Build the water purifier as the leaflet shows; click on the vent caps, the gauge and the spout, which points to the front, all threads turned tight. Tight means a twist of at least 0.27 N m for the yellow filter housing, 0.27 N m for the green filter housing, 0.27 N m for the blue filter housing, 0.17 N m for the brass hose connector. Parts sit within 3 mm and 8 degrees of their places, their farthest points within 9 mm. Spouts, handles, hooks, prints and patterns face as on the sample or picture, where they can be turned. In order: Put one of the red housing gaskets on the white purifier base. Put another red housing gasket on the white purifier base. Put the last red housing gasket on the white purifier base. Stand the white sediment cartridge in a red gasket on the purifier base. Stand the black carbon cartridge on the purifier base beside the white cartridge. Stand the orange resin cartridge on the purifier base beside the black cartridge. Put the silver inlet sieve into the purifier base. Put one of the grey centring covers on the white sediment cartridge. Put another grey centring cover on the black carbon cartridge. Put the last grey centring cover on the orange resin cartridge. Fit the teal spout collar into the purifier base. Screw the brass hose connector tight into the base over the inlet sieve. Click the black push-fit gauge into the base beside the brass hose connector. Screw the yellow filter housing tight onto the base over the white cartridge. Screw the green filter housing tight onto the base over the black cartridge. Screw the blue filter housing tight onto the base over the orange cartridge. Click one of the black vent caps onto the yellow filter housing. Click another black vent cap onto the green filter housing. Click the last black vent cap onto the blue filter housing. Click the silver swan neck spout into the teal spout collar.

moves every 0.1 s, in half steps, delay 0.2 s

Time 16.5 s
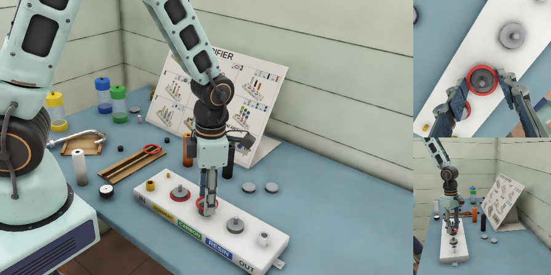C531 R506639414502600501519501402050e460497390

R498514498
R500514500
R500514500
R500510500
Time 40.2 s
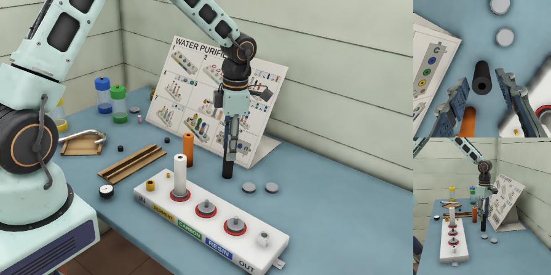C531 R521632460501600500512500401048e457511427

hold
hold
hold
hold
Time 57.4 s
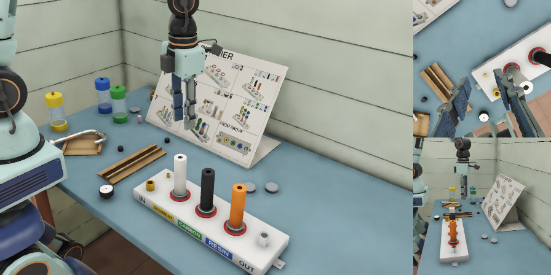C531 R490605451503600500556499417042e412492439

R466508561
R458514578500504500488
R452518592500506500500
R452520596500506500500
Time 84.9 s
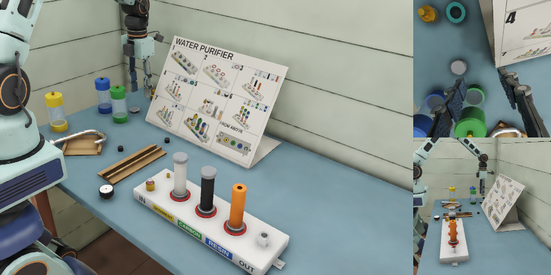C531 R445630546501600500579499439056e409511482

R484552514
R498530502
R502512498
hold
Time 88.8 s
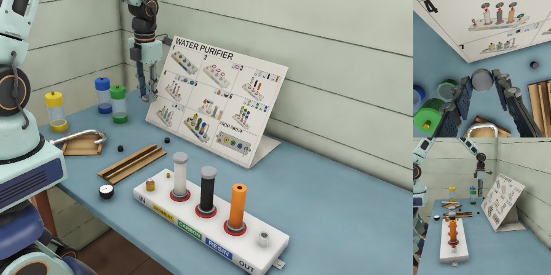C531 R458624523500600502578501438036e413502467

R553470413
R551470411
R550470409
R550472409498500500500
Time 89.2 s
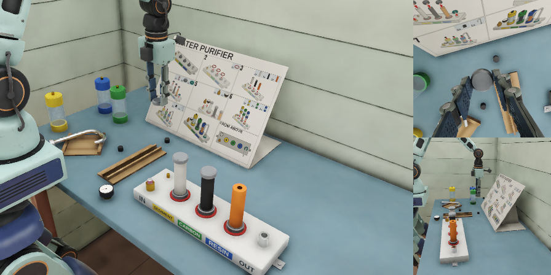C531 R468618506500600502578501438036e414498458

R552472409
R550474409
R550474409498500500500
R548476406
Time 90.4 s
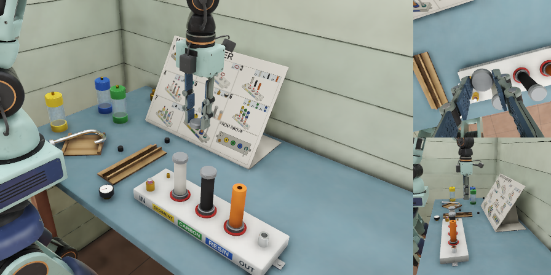C531 R501602441500600501578500438036e421495439

R552494405
R552500407500500498500
R552508407
R552516409
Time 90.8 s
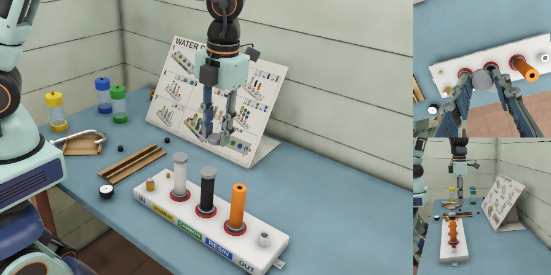C531 R512600420500600501578500438036e432499436

R544530424
R534542441
R520544466
R507536489
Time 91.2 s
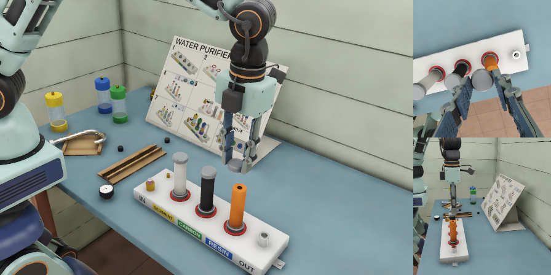C531 R521605404500600501578501438036e442505431

R500522500
hold
hold
hold
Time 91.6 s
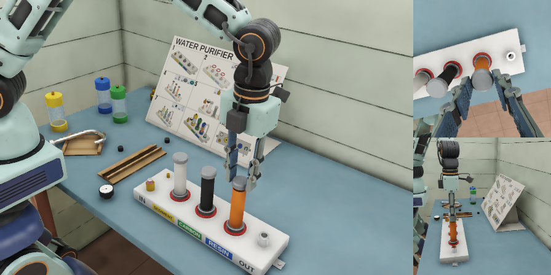C531 R523612401501600501578500438036e447508430

R500502500
R500504500
R500506500
R500506500
R500508500
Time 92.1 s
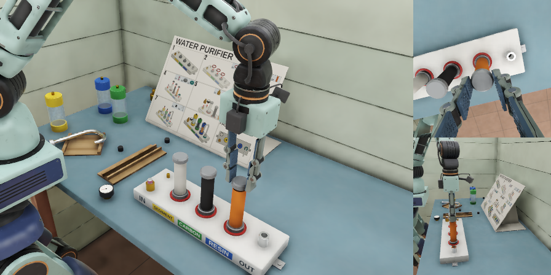C531 R523612401501600501578500438036e447508430

R500512500
R500514502
R500514502
hold
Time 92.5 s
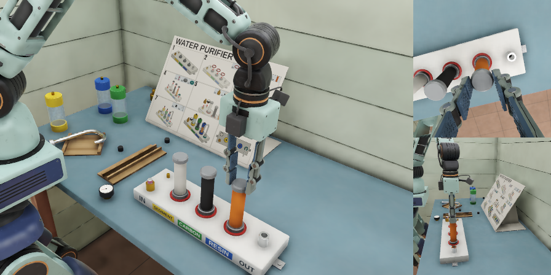C531 R523614401501600501578500438036e448509430

hold
hold
R500500500500500500513
hold
hold
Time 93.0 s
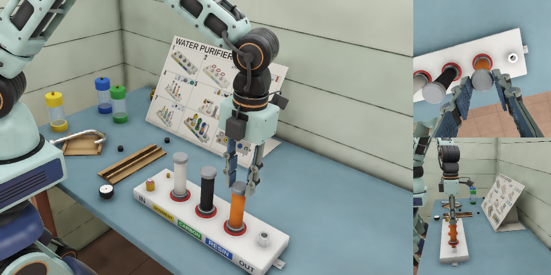C531 R523615401501600501578500438036e448509430

hold
R500490500
R500470500
R495454514500502500500
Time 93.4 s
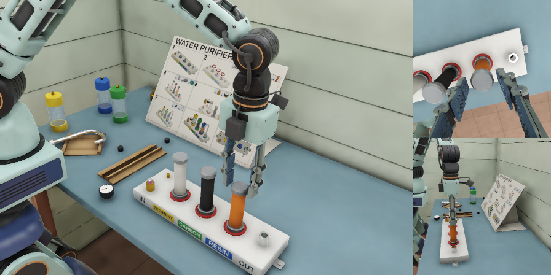C531 R523615401501600501578500438050e448509430

R484448535500506500500
R474452560498508498500
R461466582498510498500
R454478598500514500500
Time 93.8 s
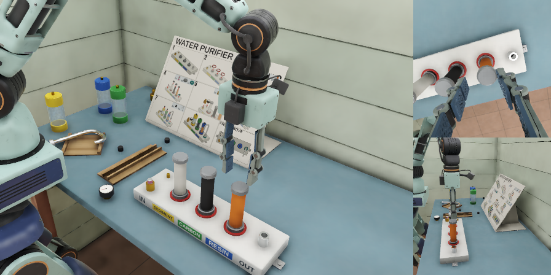C531 R521605407502600500577499436050e440504433

R448490599500516500500
R446496595500518500500
R444500595500518500500
R444502595500520498507
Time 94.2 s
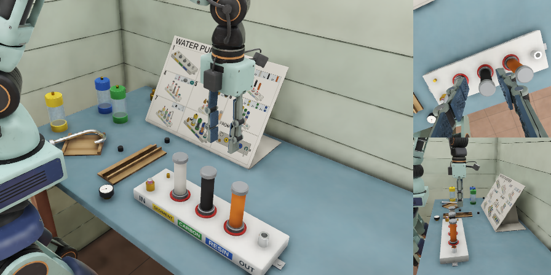C531 R512602425503600500570498429050e430498437

R440504592500522498500
R438504590502524500500
R438506592502524500500
R438508592500524498500
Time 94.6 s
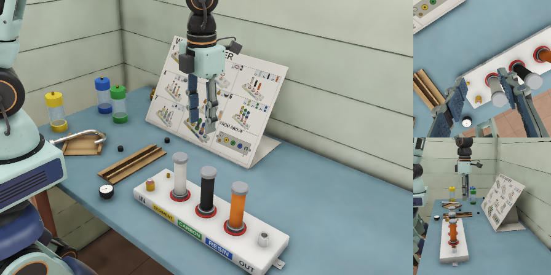C531 R498602448505600499557496418057e415493440

R438508590500526498500
R436508592502528498500
R438510590502528498500
R438512592502528498500
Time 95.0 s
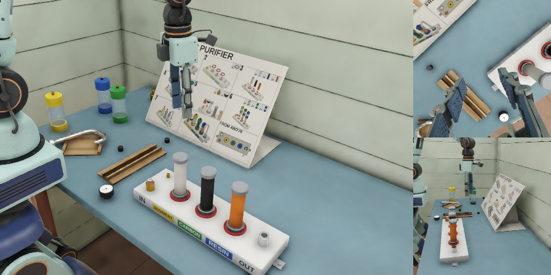C531 R484604469506600498540496408057e408492441

R440512592502526498500
R442514593502528498500
R444516593502528496500
R446518593502526496500e489510549
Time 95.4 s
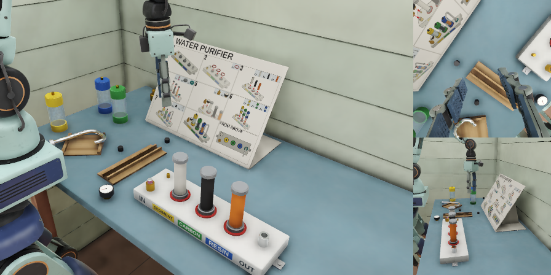C531 R471606489508600498520496402057e405492446

R448518595502526496500
R452520598502526498500
R456522598502526498500
R461524601502524496500
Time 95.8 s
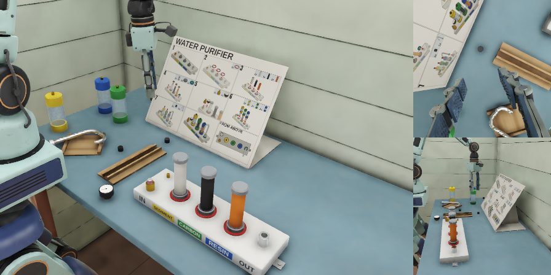C531 R461610508510599497502497400057e403494454

R467528601502522496500
R477532602504520498500
R489538605504520498500
R501542603502520496500
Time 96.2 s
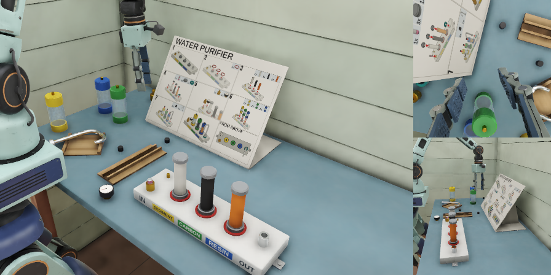C531 R452615530511599495484497401057e402501470

R514544600502518496500
R524550595504514496500
R533556590504512498500
R538562578504512498500
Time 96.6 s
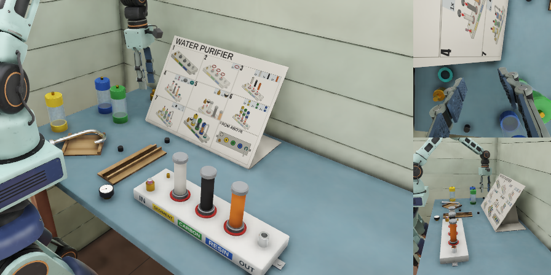C531 R452625555513599494468499405057e404520492

R540568562502508498500
R532564542502504498500
R518548518
R508530505
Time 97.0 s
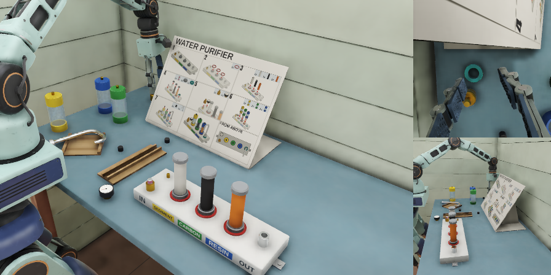C531 R459637569513599494461499408057e410535503

hold
hold
hold
hold
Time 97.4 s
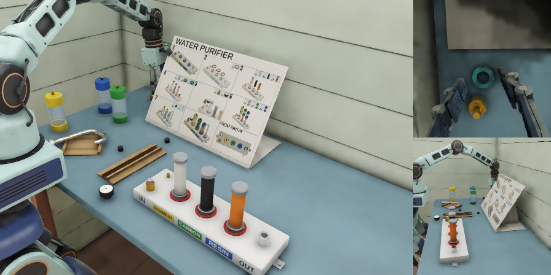C531 R461644572513599495461501408057e412541505

hold
R500506498
R500514498
R500522498
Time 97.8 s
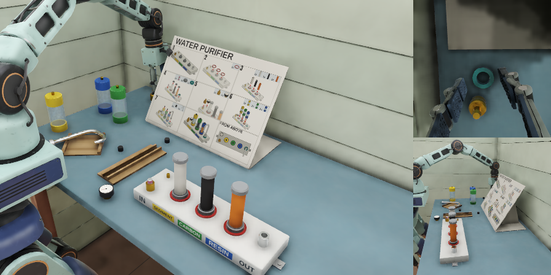C531 R461645572514599495461501408057e412541505

R500526500
R500522500
R500512500
R500506500
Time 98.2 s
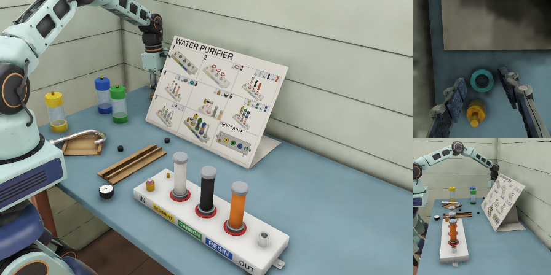C531 R461650572514599495461501408057e412544506

hold
hold
R500500500500500500476
hold
hold
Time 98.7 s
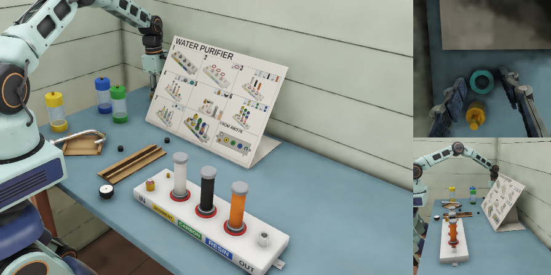C531 R461650572514599495461501408057e412544506

hold
hold
hold
hold
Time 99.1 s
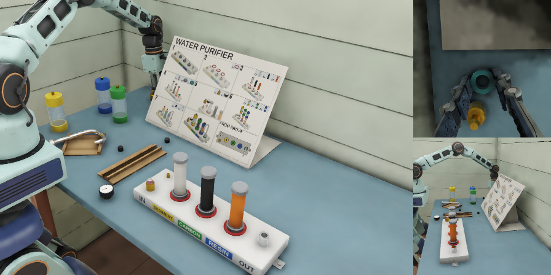C531 R461650572514599495461501408036e412544506

hold
R500480500
R496458498500498500500
R480440484500494500500
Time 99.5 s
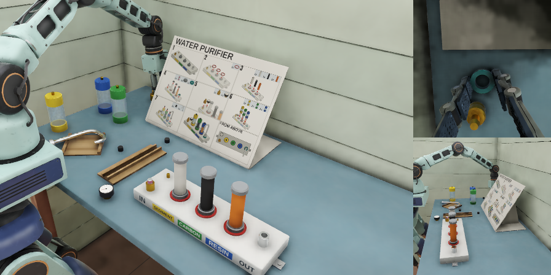C531 R461650572514599495461501408036e412544506

R461430468500490502500
R451430447498484502500
R451436429498480502500
R465446412498478504500
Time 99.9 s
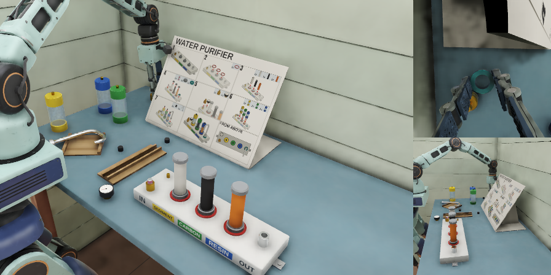C531 R455637567513599497466501406036e406528498

R482452404496476504500
R500460400496472504500
R515466397496470504500
R533470397496468504500
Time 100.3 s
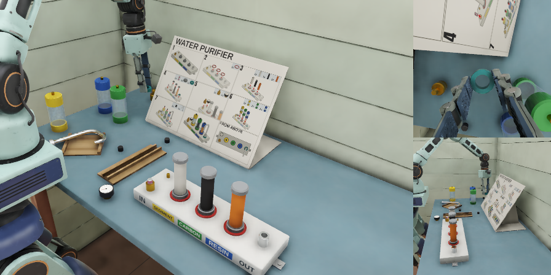C531 R449625548513599498483500401036e403509482

R542476402496466504500
R550480401496464504500
R552482405498464504500
R558484405498462504500
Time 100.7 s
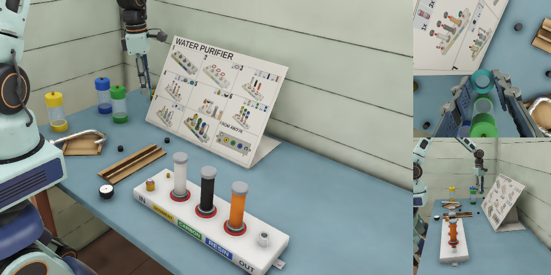C531 R456619525511599499509498400036e406500465

R560486408498460504500
R562488410498460502500
R561488412498460502500
R563488412498458502500
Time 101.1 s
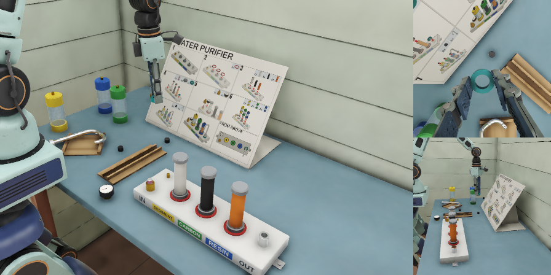C531 R469616504508600501538498407036e411495453

R566488410500456502500
R563488412500456502500
R566488410500456500500
R566488410500456500500
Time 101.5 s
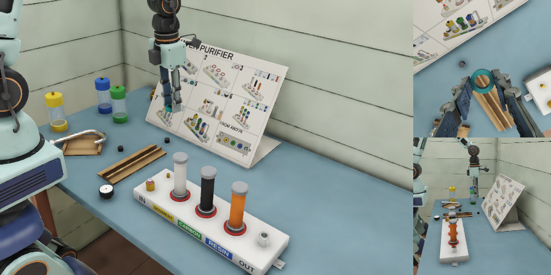C531 R481614487507600503561498421036e414494447

R568488410500456500500
R566488410502458500500
R566488410502458500500
R563486412502460500500
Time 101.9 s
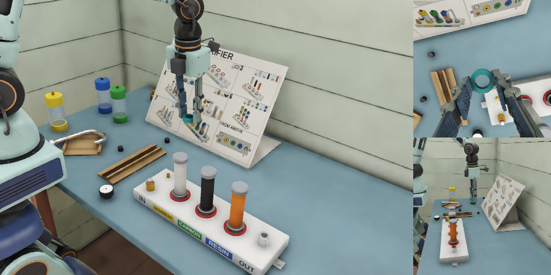C531 R495611467504600505584499445036e420495442

R565486412502460500500
R564486410502462498500
R562484410502464498500
R558480407502464498500
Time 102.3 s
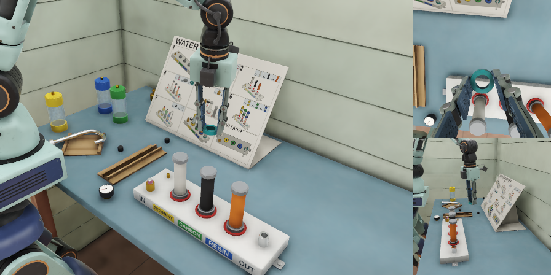C531 R509608447501600508596501473036e430498436

R556482409502468498500
R556480405502470498500
R552482403504470498500
R549490398504474498500
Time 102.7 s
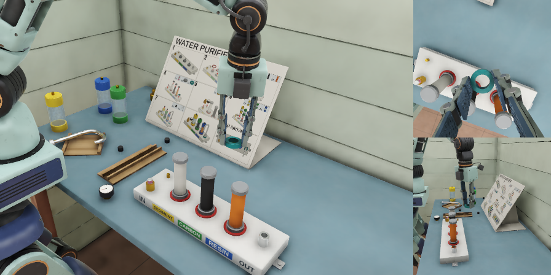C531 R521604427500599510600500499036e440503429

R545500400502476498500
R538522409502480498500
R531548419502484498500
R520576440500490498500e539546472
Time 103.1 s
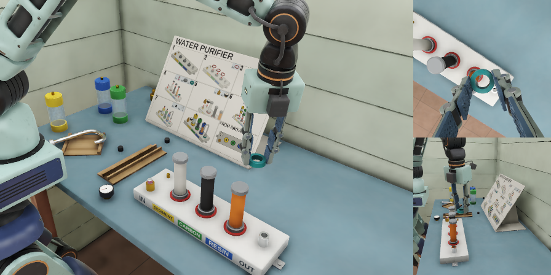C531 R532602405497599513598500519036e451512418

R512594461500494498500e532542483
R506598479498496498500
R503590488
R500568496
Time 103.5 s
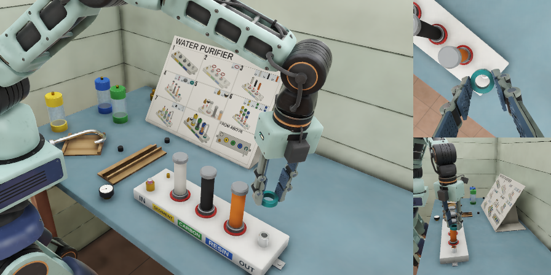C531 R537617391497599514596499528036e460523411

R500546500
R500522500
hold
hold
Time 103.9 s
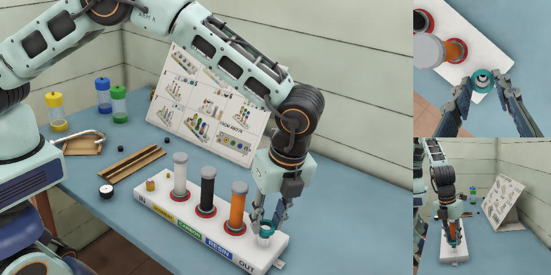C531 R537632390497599513596499529036e464528409

hold
R500502500
R500506500502500502500
R500508502
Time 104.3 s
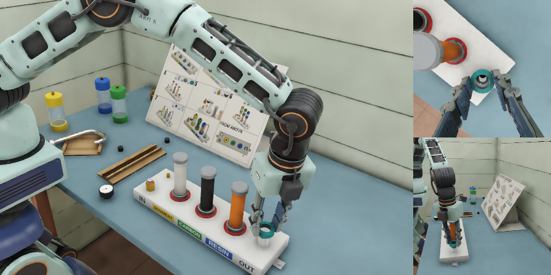C531 R537633390497599513596499529036e464528409

R500506500
R500508500
R500514500
R500528500
